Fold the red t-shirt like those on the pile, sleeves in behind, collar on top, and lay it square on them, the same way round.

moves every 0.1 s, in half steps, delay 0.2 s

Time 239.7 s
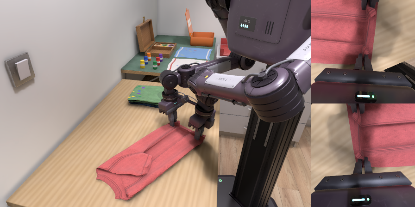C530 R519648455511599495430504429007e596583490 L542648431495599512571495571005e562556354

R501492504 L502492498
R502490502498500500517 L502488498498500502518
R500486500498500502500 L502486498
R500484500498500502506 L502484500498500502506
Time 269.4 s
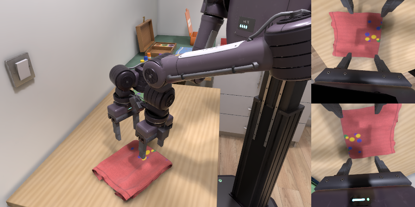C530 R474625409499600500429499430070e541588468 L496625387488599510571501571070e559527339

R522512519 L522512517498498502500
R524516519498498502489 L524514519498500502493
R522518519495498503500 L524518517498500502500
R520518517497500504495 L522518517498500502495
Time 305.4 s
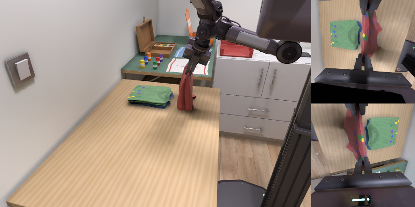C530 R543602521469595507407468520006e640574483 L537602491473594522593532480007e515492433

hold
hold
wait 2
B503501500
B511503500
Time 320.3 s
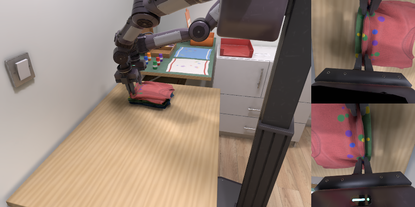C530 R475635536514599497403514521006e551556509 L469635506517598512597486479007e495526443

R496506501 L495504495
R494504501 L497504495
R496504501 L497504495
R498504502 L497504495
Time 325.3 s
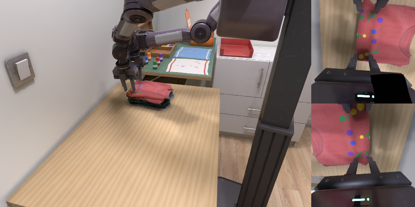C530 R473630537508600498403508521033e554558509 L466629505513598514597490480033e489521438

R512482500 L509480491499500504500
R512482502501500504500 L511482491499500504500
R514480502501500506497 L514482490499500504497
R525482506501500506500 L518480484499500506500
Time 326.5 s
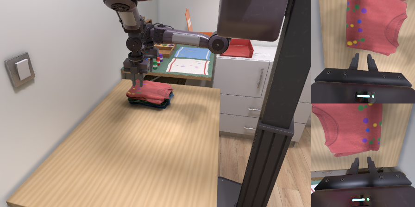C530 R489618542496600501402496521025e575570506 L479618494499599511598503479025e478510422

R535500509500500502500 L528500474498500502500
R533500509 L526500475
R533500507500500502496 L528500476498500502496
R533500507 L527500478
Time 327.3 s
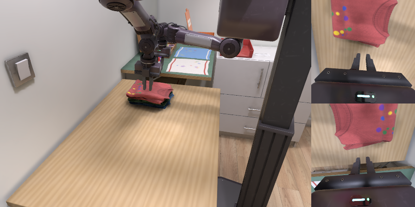C530 R503618547493600502403492521017e587574502 L490618484495600508598507479017e476509417

R522502503500500502500 L520502485500500502500
R514500502
L505500495
hold
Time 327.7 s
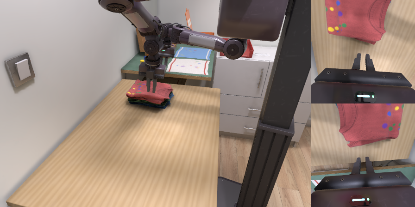C530 R510619549491600502403491521014e591574499 L495619480493600507598508479014e476510416

hold
hold
hold
R504510501500500498504 L504512499500500498504
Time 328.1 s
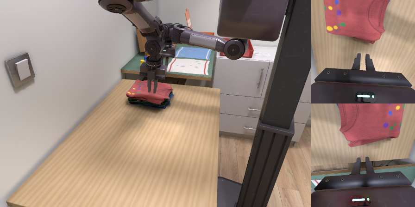C530 R510619549491600502403491521014e591574499 L495619479493599507598508479014e476510416

R507524505501500496510 L506526497500500498510e503512506
R507534505501500496500 L506534497500502498500e505516509
R507536505501500496516 L505538497501502496516e505522505
R508540503499500496500 L505542497501500494500e507526505
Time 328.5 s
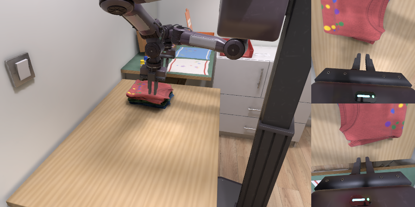C530 R511622549493600502402493521014e591574500 L496622479494600507598507479014e476512417

R508542501499502496500 L507544495
R506544499 L506542497500500498500
R504544499 L504542501
R503542496 L504540503
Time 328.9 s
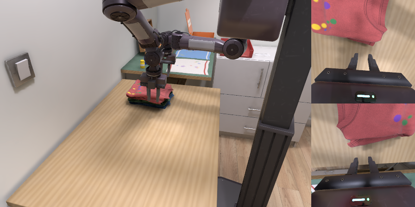C530 R512631551496600501402496522030e590574500 L497631479497600507598504479030e477517418

R503540494 L504538503
R503536494 L504532503
R501530494 L504526503
R501516496 L502514500
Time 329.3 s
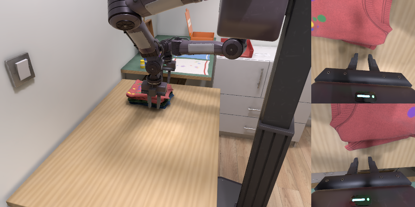C530 R512640550497600501402497522030e590574500 L497640479498600507598504479030e480523420

hold
L500498498
hold
hold
hold
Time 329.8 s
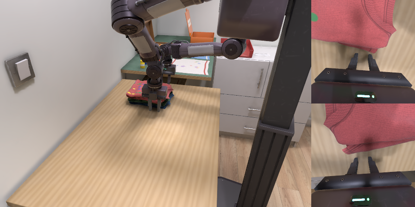C530 R512646550497600501402496522030e589574500 L497645480498600507598504479030e481526421

hold
R500498500
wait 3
R501498496 L502498500
R501498492500498500500 L502498502
R501498490 L501498504
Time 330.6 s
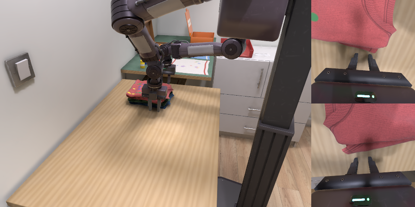C530 R512646550497600501402496522030e589574500 L497645480498600507598504479030e481526421

R501498492 L503498505
R501498492 L503498505
R499498490 L503498505
R500496488 L503498505
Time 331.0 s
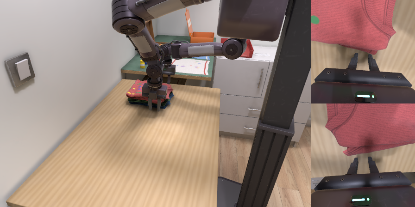C530 R512645548497600501402496521030e589574499 L498644481498600507598504479030e482526422

R500496488 L503498505
R500494488 L501496506
R498492488 L501492506
R498490486 L503490506
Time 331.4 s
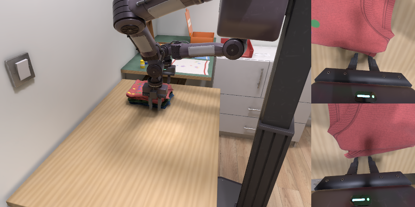C530 R512645546497600501402497521030e590574499 L498644482498600507598504479030e482526423

R500488486 L505490507e501492510
R500486488 L503490508
R500486488 L503490508
R500486488 L503488506
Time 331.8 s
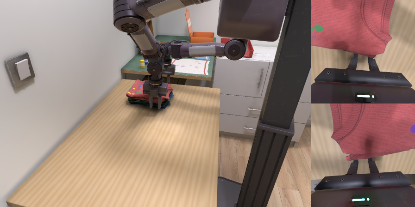C530 R511643543497600501402496521030e591574498 L498642484498600507598504479030e482525424

R500488488 L501488504
R498488488 L502488502
R498488488 L503490505
R499492490 L503492506
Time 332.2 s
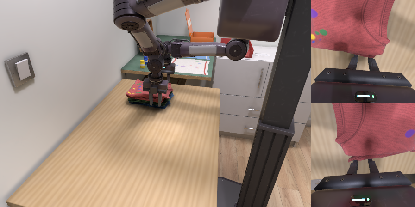C530 R511640541497600501402496521030e592575498 L499640486498600507598504479030e482524425

R501494490 L503494506
R499496490 L503494506
R499496490 L503496506
R499496490 L503496506
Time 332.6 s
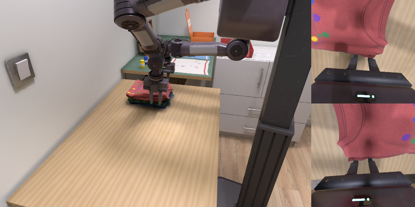C530 R510639539497600501402496521030e593575497 L499639488498600507598504479030e483524426

R499496490 L503498505
R499498492 L501498504
R501498492 L501498504
R501498494
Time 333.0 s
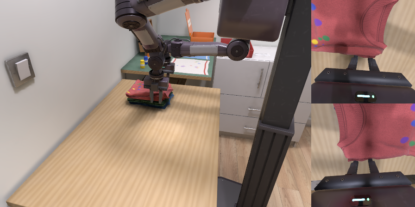C530 R510638538497600501402496521030e593575497 L499638489498600507598504479030e483524428

hold
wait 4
R502498502 L501498494
R503498506 L499498492
R503498508 L499498490
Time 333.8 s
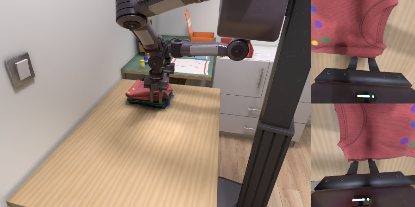C530 R510638537497600501402497521030e593575497 L500638490498600507598504479030e484524428

R503498508 L500498488
R503498508 L500498488
R503496508 L500498488502500498500
R503496508 L500496488
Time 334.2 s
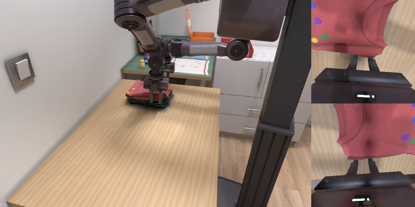C530 R510638539497600501402497521030e593575497 L499638488498600507598504479030e483524427

R503494506500500500506 L499494490500500500506
R501488506 L499490492500500502500
R501482506500500502513 L499484492500500502513
R503474506499500504500 L497474490502500502500e491478495
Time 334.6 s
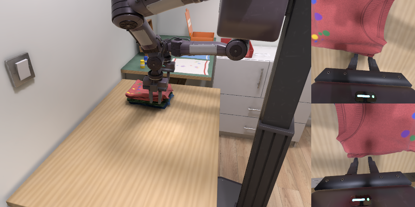C530 R511638541497600501402497521030e592575498 L499637486498600508598503479030e481523424

R503466505501500504520 L497466492501500504509e489474492
R499460504 L499460494e491478493
R500456502502500502513 L501458496499500504514e491474493
R496452497501500506500 L498456502501500506500
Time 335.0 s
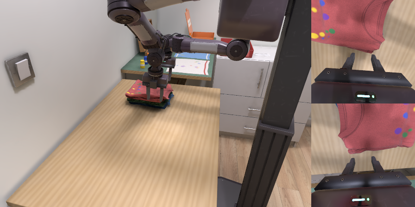C530 R511631543494600501402494521050e593575497 L498631485496600509598506479050e479519422

R491452491501500508514 L496452512505500507514
R486450486501500508500 L494448517505500507500
R484446482501500508513 L493446523505500509512
R483444479503500508500e497500508 L492444525505502509500
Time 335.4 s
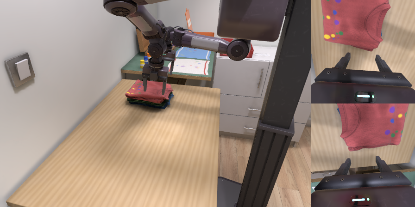C530 R509621542490599502403489521078e594575497 L497621486492599511597511479077e478513421

R483446479503500508506e496500512 L493446523505502509506
R484448484501500508500e493498509 L493448523505500509500
R486452486501500508505e491498507 L491452519503500506506
R488454486501500508500e491500507 L492456515503500506500
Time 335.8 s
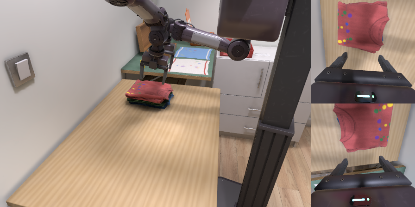C530 R505609538483598504404483521096e594575498 L495609492485598515596518479095e477507422

R486456486501500508505 L492456513503500506505
R487458488501500506500 L494458513505500507500
R487460488503500506504 L494462513505500507503
R489466488501500506500 L494466511503500505500e503474508
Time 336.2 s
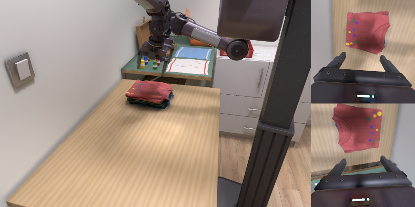C530 R502599535477597504405477521106e593575499 L493599496480596517595523479106e477501424

R491470491501500504500 L495468509501502504500e503476506
R495482495 L497482504
R498494498500500502500 L500494500
hold
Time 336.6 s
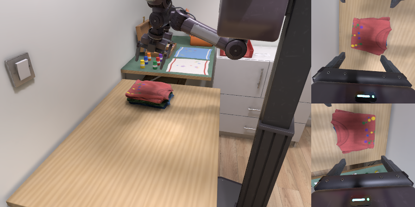C530 R499592534474596506406473520110e592574501 L492592499477595520594527479109e478496424

hold
R502498498
hold
R502498498
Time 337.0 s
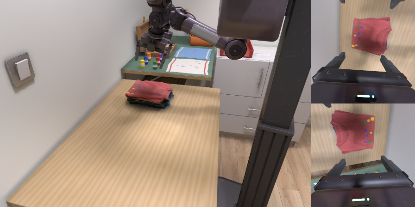C530 R499592534473596505406473521110e591574500 L491592499477595520594527479109e478496424

hold
hold
hold
hold
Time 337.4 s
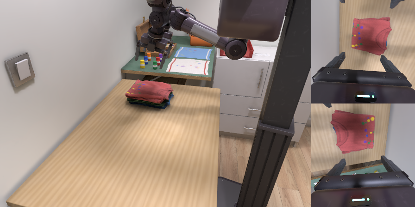C530 R499592534473596505406473521110e591574500 L491592499477595520594527479109e478496424

hold
